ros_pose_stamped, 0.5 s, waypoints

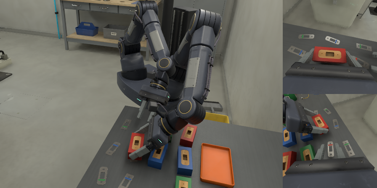R 369 340 57, 67 27 -69, 38 -93 0, 34. L 475 425 41, 52 -51 -68, -69 -72 0, 100. Camera 857 903 578, -55 -67 -49, -79 61 5
right_pose: {position: {x: 0.3686, y: 0.3396, z: 0.0572}, orientation: {x: -0.903, y: -0.178, z: -0.384, w: 0.076}}
right_gripper: {position: 0.0341}
left_pose: {position: {x: 0.4754, y: 0.4252, z: 0.0406}, orientation: {x: 0.851, y: -0.342, z: 0.368, w: 0.150}}
left_gripper: {position: 0.0998}

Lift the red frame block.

right_pose: {position: {x: 0.3707, y: 0.3396, z: 0.0149}, orientation: {x: -0.895, y: -0.176, z: -0.402, w: 0.080}}
left_pose: {position: {x: 0.4753, y: 0.4255, z: 0.0406}, orientation: {x: 0.851, y: -0.342, z: 0.368, w: 0.150}}
left_gripper: {position: 0.0928}
